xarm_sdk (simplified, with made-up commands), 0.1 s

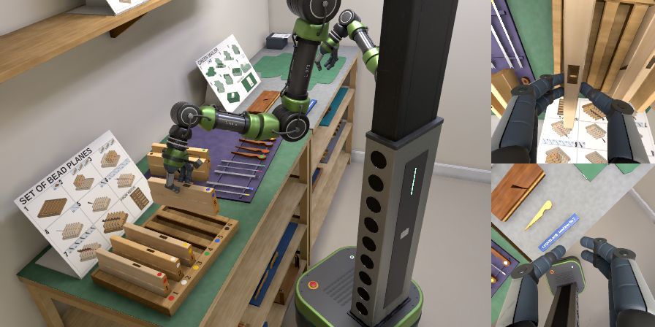R 502 -269 219, 34 -6 -94, -18 -98 0, 22, tips 0 -20 146, 12 19 147, -12 19 147. L 205 671 186, 14 -2 -99, -42 90 -8, 17, tips 0 16 144, 12 -18 146, -12 -18 146. Base. Camera -811 1113 972, 69 -47 -55, -61 -79 -8
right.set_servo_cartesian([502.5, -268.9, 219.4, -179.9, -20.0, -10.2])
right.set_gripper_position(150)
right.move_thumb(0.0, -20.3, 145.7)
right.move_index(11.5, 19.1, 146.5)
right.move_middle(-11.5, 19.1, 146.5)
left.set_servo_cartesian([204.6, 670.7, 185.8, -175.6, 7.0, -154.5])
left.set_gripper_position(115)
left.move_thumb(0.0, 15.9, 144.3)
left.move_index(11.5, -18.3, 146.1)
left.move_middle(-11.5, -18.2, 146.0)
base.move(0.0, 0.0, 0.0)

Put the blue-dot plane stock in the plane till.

right.set_servo_cartesian([502.5, -269.1, 219.3, -179.9, -20.0, -10.2])
right.set_gripper_position(149)
right.move_thumb(0.0, -19.9, 145.8)
right.move_index(11.5, 18.8, 146.5)
right.move_middle(-11.5, 18.8, 146.5)
left.set_servo_cartesian([190.6, 691.9, 151.7, -175.9, 6.8, -155.3])
left.set_gripper_position(16)
left.move_thumb(0.0, -4.0, 135.6)
left.move_index(11.5, -1.2, 139.7)
left.move_middle(-11.5, -1.9, 139.5)
